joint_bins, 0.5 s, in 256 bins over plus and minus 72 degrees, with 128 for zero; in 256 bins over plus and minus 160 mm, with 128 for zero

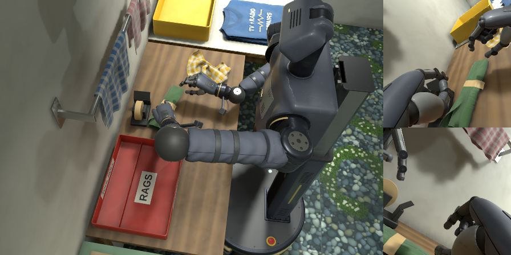R joints -26 36 -32 123 95 56 -79, 409 -234 860, 80 -17 -58, 57 -12 82, 18, tips 15 24 124, 15 70 125, 6 44 75, -10 40 66, -22 39 59. L joints 105 12 -145 108 -48 -26 152, 464 -58 880, 14 -33 -93, -35 87 -36, 0, tips 32 -78 94, 29 -109 121, 5 -40 64, -10 -38 59, -22 -37 55. Torso joints 706. Base. Camera 316 765 2099, 3 -54 -84, -99 -10 3

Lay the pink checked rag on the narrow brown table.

128 128 128 128 128 128 128 47 128 128 128 128 128 128 128 128 128 128 128 128 128 128 128 128 128 128 128 128 128 128 202 118 192 153 124 131 130 128 87 177 128 127 132 128 128 130 128 128 128 128
